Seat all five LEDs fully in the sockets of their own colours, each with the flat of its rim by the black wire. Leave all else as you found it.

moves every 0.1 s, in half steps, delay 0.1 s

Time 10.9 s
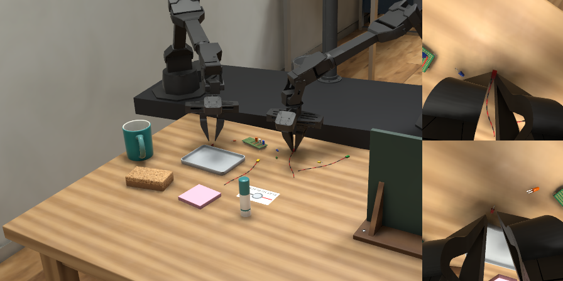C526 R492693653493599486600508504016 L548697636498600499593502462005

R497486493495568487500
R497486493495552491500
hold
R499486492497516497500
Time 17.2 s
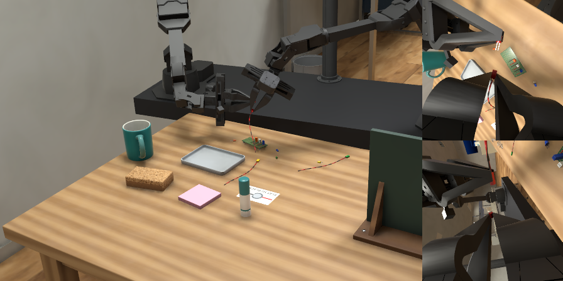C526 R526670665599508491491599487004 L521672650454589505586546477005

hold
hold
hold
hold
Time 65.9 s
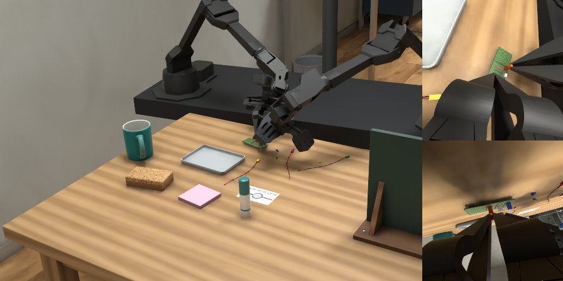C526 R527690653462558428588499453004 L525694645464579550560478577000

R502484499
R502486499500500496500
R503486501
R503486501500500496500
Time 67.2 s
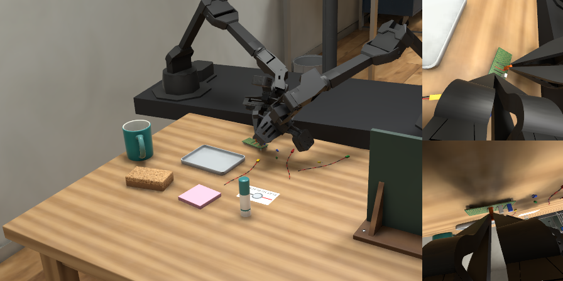C526 R527690653462560429588501453004 L525694645464579550560478577000

R503510501502500499500
hold
hold
R503508501501500497500
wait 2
R504488499497500497500
R505470496494500496510
R505466496494498496506
R505464496
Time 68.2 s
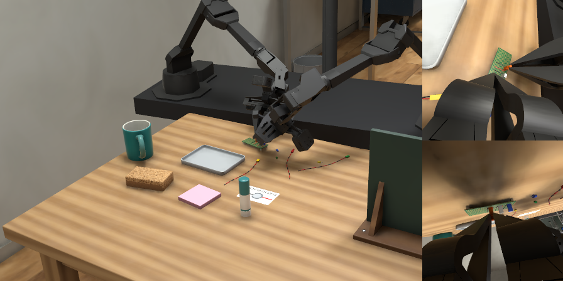C526 R527690653462560429588501453008 L525694645464579550560478577000

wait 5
R510438498492498495500
R513414501491498493500
R516396507
R516386509488500492500
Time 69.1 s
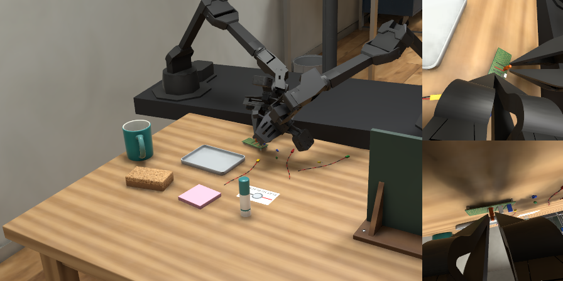C526 R527690653462560430589502454010 L525694645464579550560478577000

R513398506
hold
R509430496490500491500
hold
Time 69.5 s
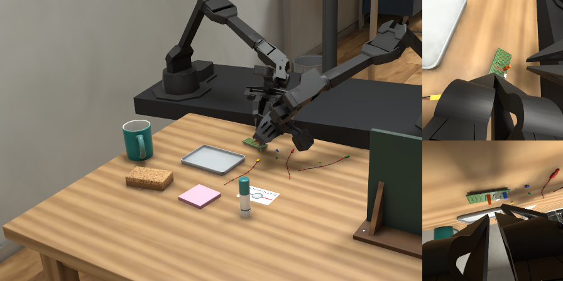C526 R528683655462559429589502454010 L525693645464579550560478577000

hold
R506440487496486495500 L496418491492506514516
R502440478503470497500 L506396483488514518500
R501438465509448501500 L531390464482530524500
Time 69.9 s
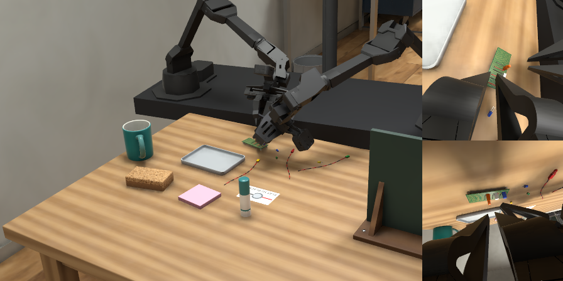C526 R528683655464560429590503457010 L525693645465579550561478576016

R500436455510434503500 L553398449475546529500
R502434454506428504500 L567426442474552527500
R502432456499430503500 L568460448477548524500
R503432463494442500500 L553498460485536517500
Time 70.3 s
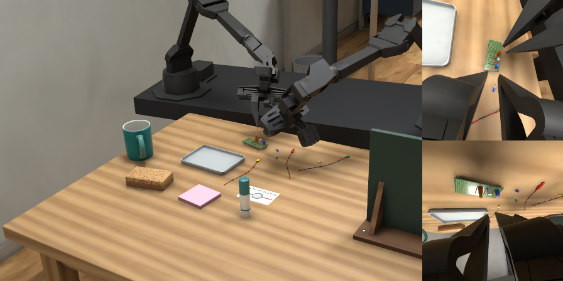C526 R529681649486566426599511491010 L533686638469581550579493561016

R502434471490456497500 L536524475491524510500
R501438480489474494500 L520518486495514504500
hold
hold
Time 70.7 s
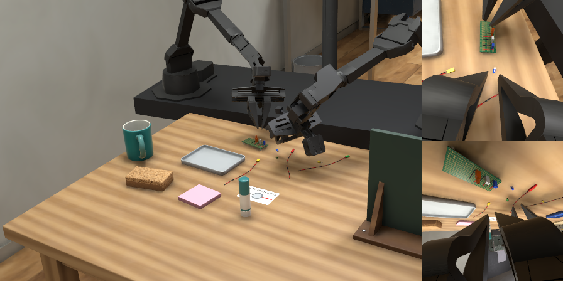C526 R529680645502566425598513515010 L539691635473582550587499549016

hold
hold
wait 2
R500450496492500495500 L495502508501502502500
R502454495 L491514516
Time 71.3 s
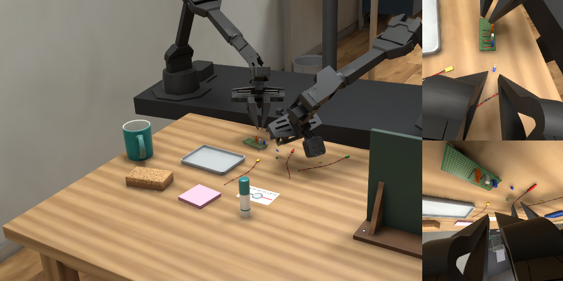C526 R529680645503566425598513515010 L539692635473582550587499549016

R502456495492500497500 L488522524501504502500
L486524529
L487520528
L488512524501502502500
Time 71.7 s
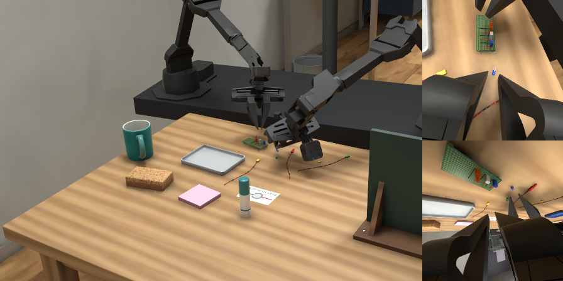C526 R529680645503566425598513515010 L538696637474582551588498547016

L490504519
L494498511
hold
hold
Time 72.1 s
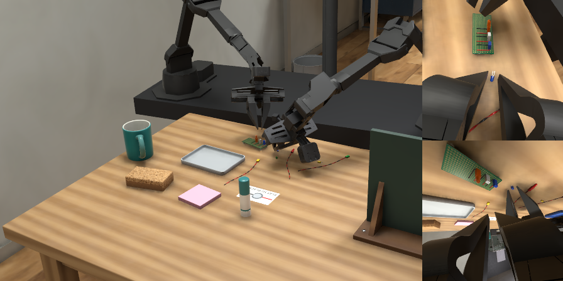C526 R529680645503566425598513515010 L537698640475582551588498547016

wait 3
L494492500499500503496
L491492499
L492492497
L492492497
hold
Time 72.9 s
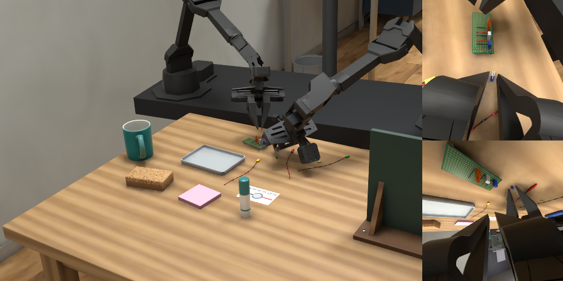C526 R529680645503566425598513515010 L537698640475582551588498547012

hold
hold
hold
hold
L494492496499500503488
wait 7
R482450515499500498500 L490448497481502501500
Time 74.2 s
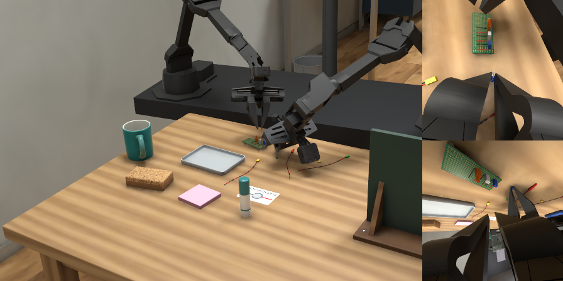C526 R529680645503566425598513515010 L537698640475582552588498547004

R459446537506502500500 L484410498463506499500
R425446566517506500500 L480392499437508499500
R400446586525506499500 L473378502417512502500
R391456596529506497500 L471384507404522507500
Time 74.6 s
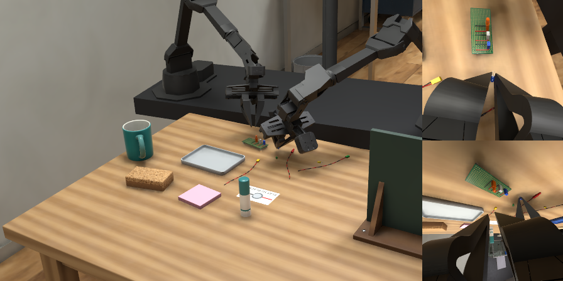C526 R523680651501572431598515516010 L537695639482591537589499545004

R394462593528504494500 L470400512400534509500
R413466579522502491500 L469426514403544503500
R433468560516502492500 L472446515406548496500
R459468537 L474434516408550495500
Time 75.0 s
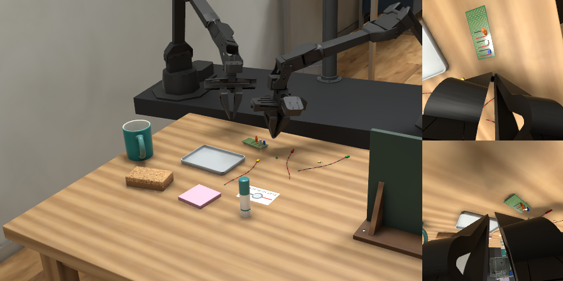C526 R508680665500584445598512518010 L534688641488599490596515524004

R478466519500502494500 L473416515408552501500
L474416516411558509500
L475418518418566517500
L475420523425576523500
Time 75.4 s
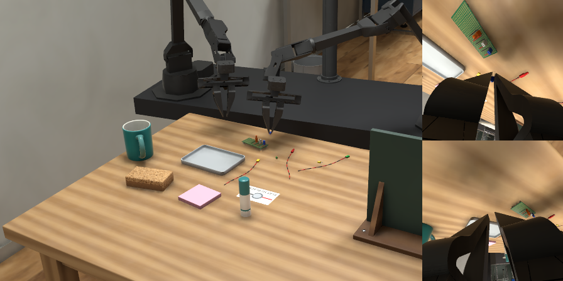C526 R504680669501586449598510518010 L532684642483584449598513488004

L476428522431582522500
L478436521437588520500
L480442521444588517500
L485448521454582514500
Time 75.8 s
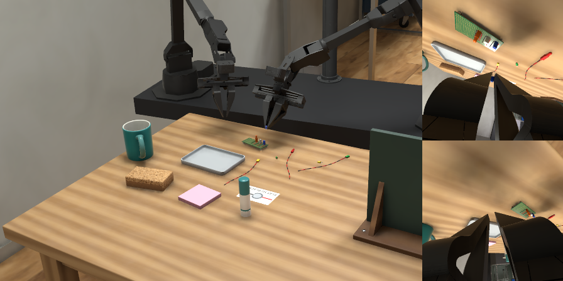C526 R504680669501586449598509518010 L529681645452561437583507444004

L488460520463570510500
L494494511474548506500
L497528503486528501500
L498528501
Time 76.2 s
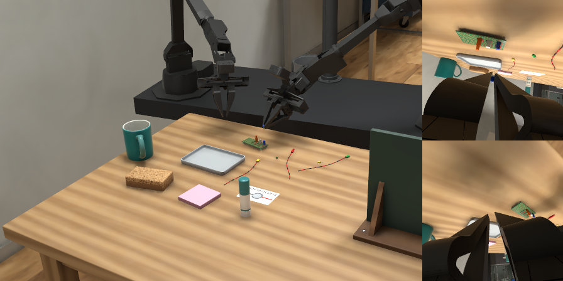C526 R504680669501586449598509518010 L527682648430549447558496419004

hold
L502512499
hold
hold
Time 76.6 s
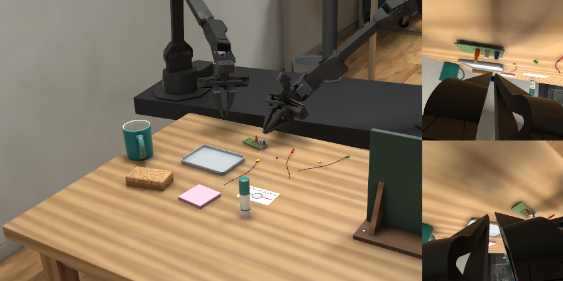C526 R504680669501586449598509518010 L527686648429548449555494417004

hold
L499494498500500500500
hold
hold
hold
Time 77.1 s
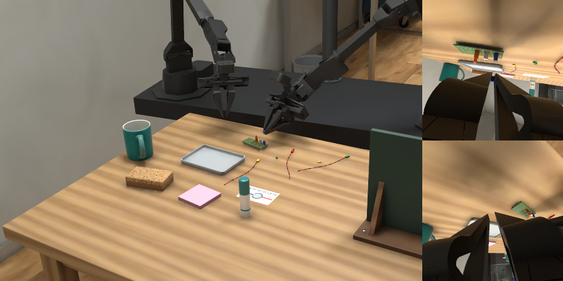C526 R504680669501586449598509518010 L527686648429548449555494417004

R501472491498514488490 L495484498499500503500
R505478485500532478500 L493476498500500504500
R509478479503554464500 L493474498
R514482475508570454500
